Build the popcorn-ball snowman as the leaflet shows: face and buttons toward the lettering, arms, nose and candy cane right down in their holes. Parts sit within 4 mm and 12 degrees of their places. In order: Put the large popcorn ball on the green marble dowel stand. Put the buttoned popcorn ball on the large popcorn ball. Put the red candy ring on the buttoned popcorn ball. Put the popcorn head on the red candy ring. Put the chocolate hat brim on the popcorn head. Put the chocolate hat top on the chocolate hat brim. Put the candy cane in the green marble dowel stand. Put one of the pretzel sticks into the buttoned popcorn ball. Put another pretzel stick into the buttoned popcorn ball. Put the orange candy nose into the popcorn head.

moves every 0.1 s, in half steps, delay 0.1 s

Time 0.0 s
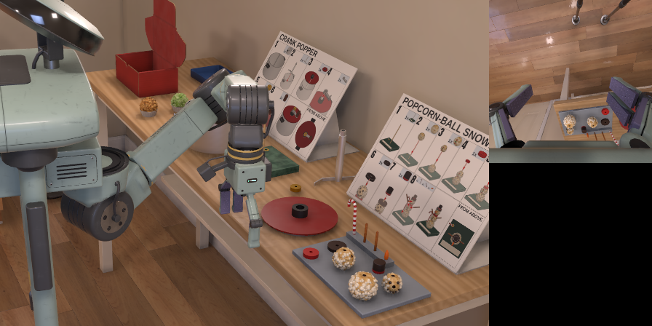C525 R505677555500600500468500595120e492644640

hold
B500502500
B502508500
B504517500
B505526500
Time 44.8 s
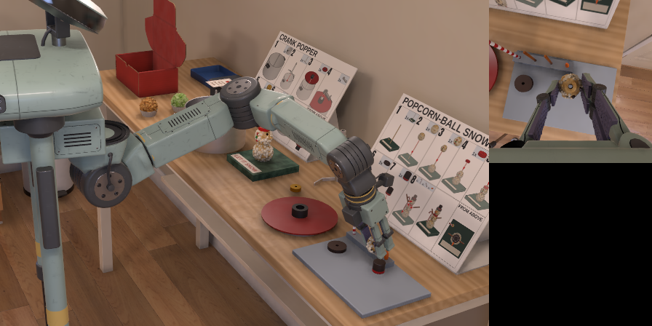C525 R576706599535590526561499421038e505653656

R460456598502520501500
R460456598499520502500
R460458598499522502500
R460464598501522503500
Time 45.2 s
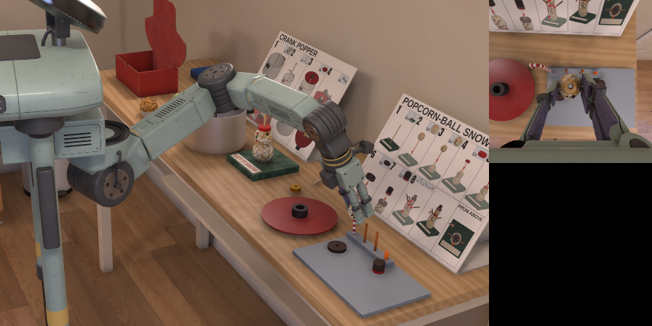C525 R568697620539590520548499412038e492652676

R460466598502524501500
R461468601502524501500
R462470604500524500500
R463476605499524502500e417534558
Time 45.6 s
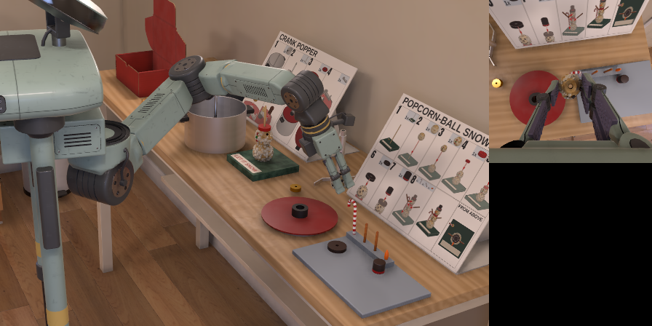C525 R560689641542590514532500405038e474653693

R463480605499526502500e419540552
R464484603502526501500e420534543
R462486604502524501500e416522534
R462486607500524500500
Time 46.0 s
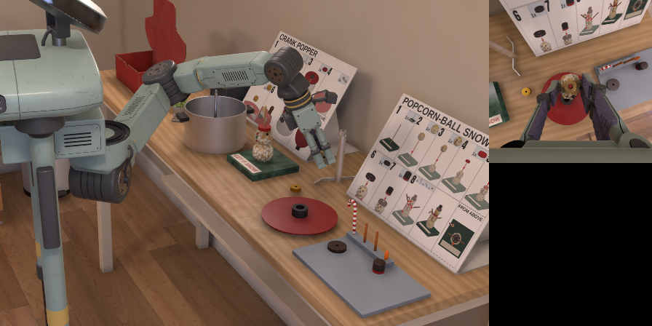C525 R552685662543590506513500401038e456661704

R463486605500524500500
R462484607500524500500
R462482607500524500500
R462482607502524501500
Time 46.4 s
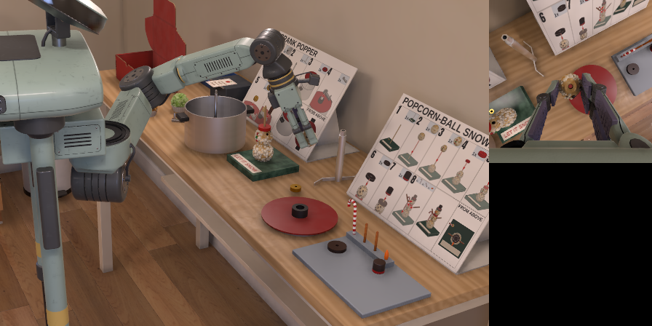C525 R544682684544590498496499400038e441667709

R463480605502522501500
R463478602502520501500
R462476599500520500500
R463478602500518500500
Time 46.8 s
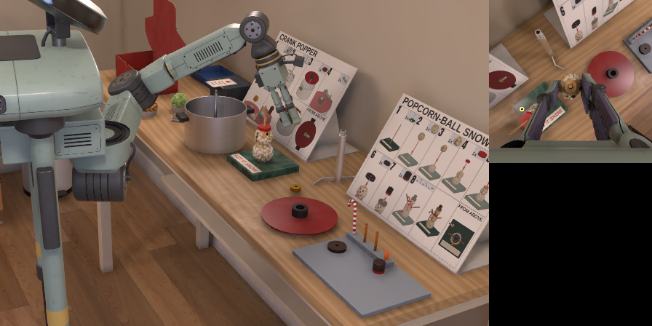C525 R536677706543590491480499402038e433670710

R464480600500516500500
R469482585502512501500
R479486562503508499500
R489492536503504499500
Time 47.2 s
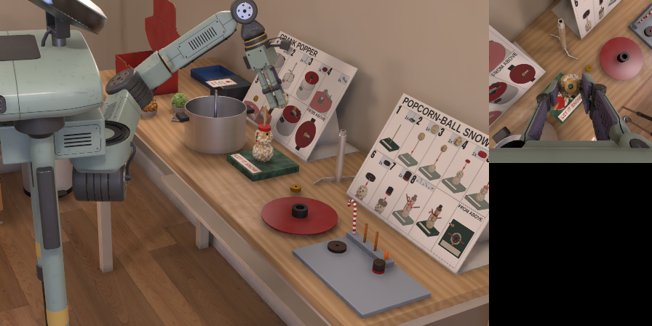C525 R529673726542590485469499405038e432669710

R496498514
R501500503502500501500e497490498
hold
hold
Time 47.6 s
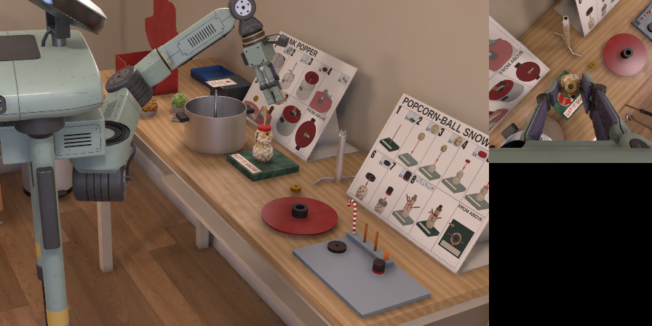C525 R528673729541590486468500405038e432668710

R500500500
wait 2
R480500516
R462502533
R458508535
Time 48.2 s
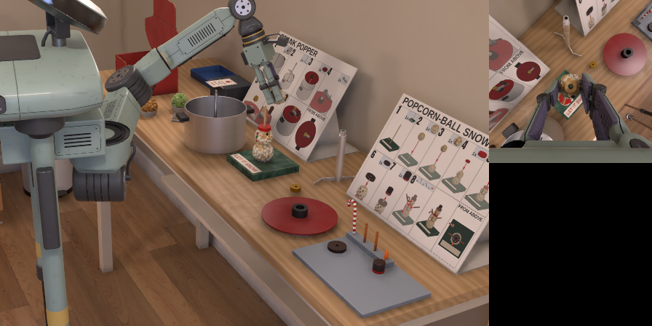C525 R527673730541590486468500405038e431667710

R469516525
R484526514
R494532506
R500548500
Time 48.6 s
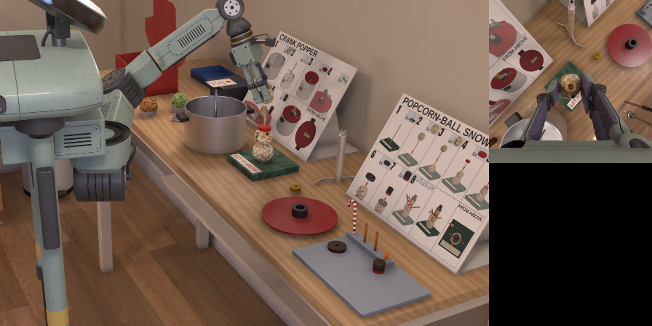C525 R520676735542590486468500405038e426670710

R500562500
R500568500
R500562500
R498540499
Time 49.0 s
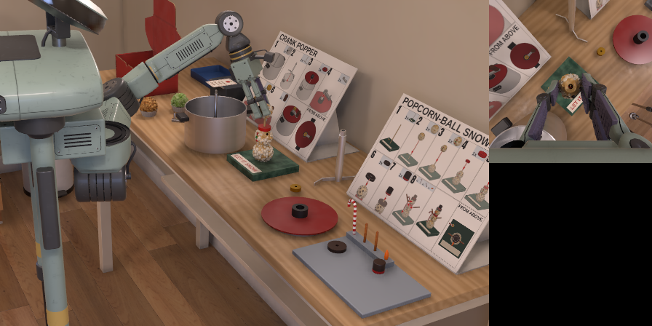C525 R520687736542590486468500405038e423677711

hold
hold
R500500500499500502516
hold
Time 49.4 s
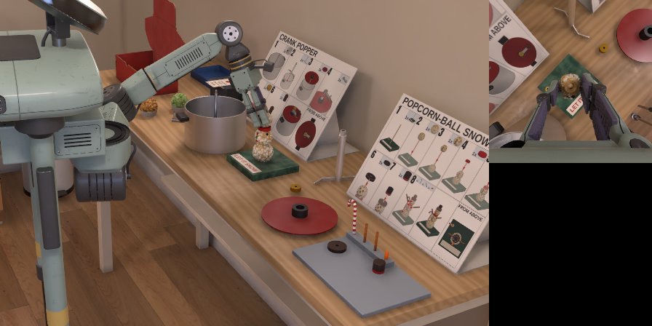C525 R520692735542590486468500405038e422680712

R500500500500500500500
hold
hold
hold
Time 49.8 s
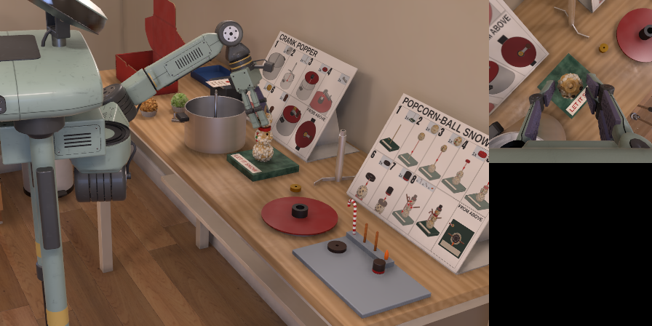C525 R520692735541590486468500405054e422680712

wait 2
R485482505
R472466510
R464456512
R467462507
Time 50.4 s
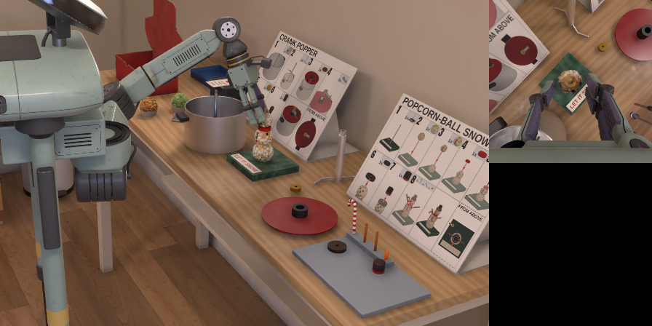C525 R517689736542590486468500405054e420678711

R476476485501498503500
R485490457501496503500
R491500422501494506500
R493506400502492508510
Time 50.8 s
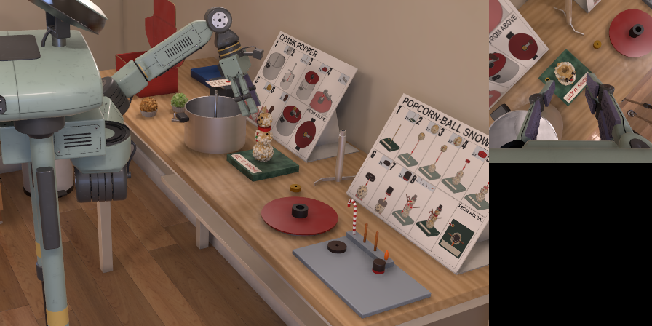C525 R512683733541590487470500405054e416676711

R498510389502490508500
R503512385501488510500
R508514384501488513500
R513516387501488513500
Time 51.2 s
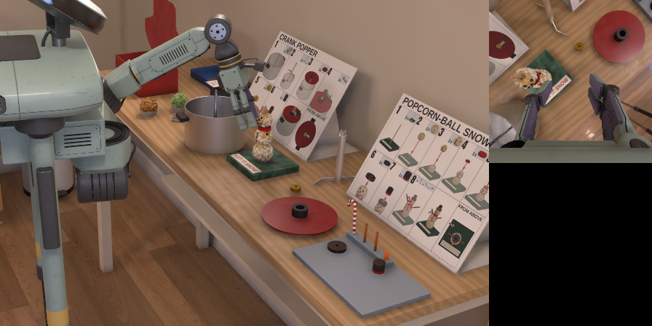C525 R511685711536593492477500403064e411675710

R522520385500488512500
R528520387500486512500
R536522392501486513500e569464500
R542524394501486513500e583462497
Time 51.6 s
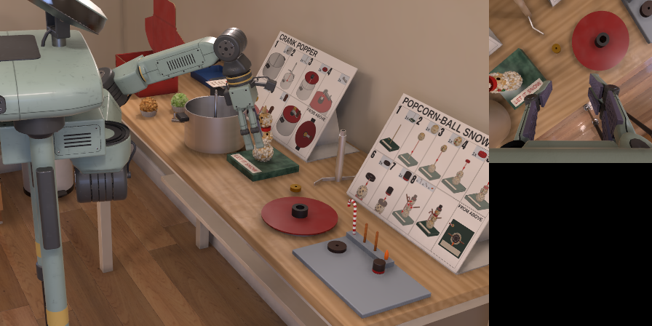C525 R515689687529596496487500401064e418668709

R550526397500486512500e595458490
R556526403499486513500
R564528405499486513500
R567528410500486512500
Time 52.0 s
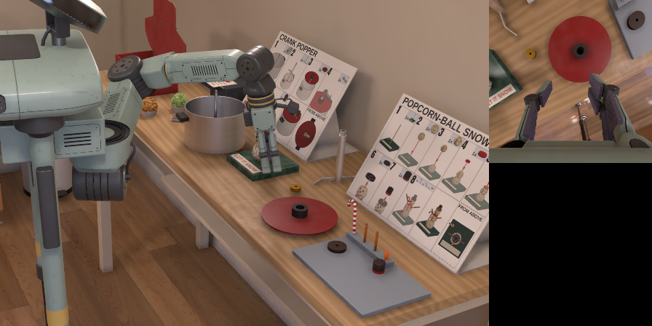C525 R525694666519598500497500400064e437659707

R570528414500486512500
R573528416498486511500
R576530418499486509500
R576530418499488509500
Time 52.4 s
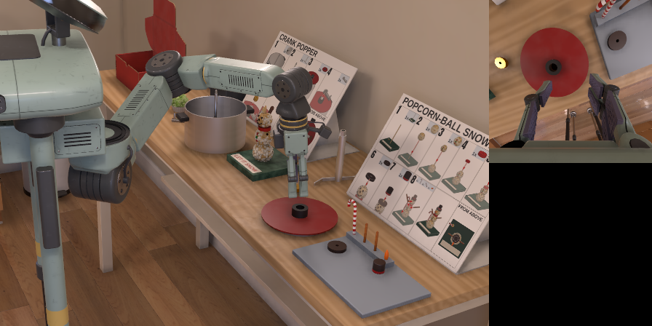C525 R540701647509600501508500400064e461653699

R575530417497488508500
R571528420497488508500
R557524430498492506500
R544518443498494503500
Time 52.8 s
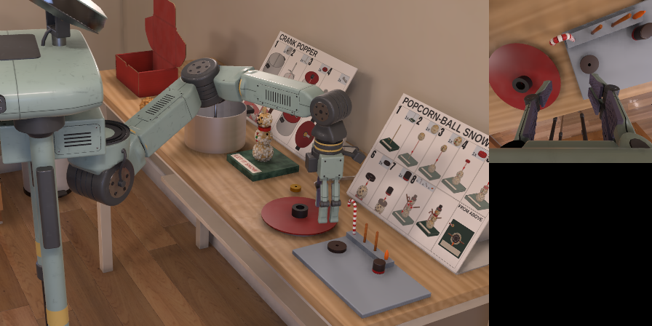C525 R555707630502600500517500401064e483653685

R525510469
R512504489
hold
R500500500500500500500
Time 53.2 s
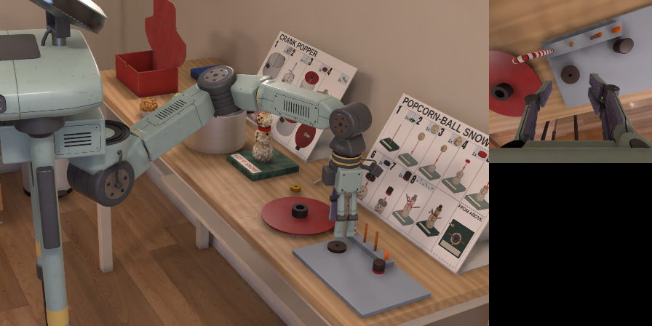C525 R561709622500600500520500402064e491655679

R500500500
hold
hold
R500522500
